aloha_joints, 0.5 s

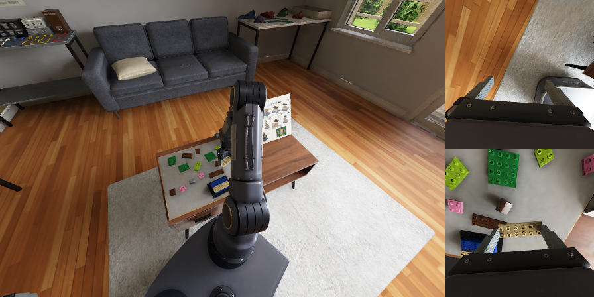R joints 34 37 -12 104 -17 27 -25, 355 -469 500, 1 0 -100, -7 -100 0, 88. L joints 27 29 -5 97 -21 46 -17, 421 437 598, 0 0 -100, 0 -100 0, 110. Torso joints 227. Base. Head -49 50. Camera 23 -58 1244, 42 -48 -77, -75 -66 0
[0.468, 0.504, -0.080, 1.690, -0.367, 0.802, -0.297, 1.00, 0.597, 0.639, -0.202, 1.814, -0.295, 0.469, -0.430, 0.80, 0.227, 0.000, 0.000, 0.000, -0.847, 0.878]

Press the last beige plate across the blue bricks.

[0.468, 0.504, -0.079, 1.689, -0.367, 0.802, -0.297, 1.00, 0.249, 0.610, -0.416, 2.166, -0.268, 0.220, 0.006, 0.71, 0.227, 0.000, 0.000, 0.000, -0.847, 0.878]
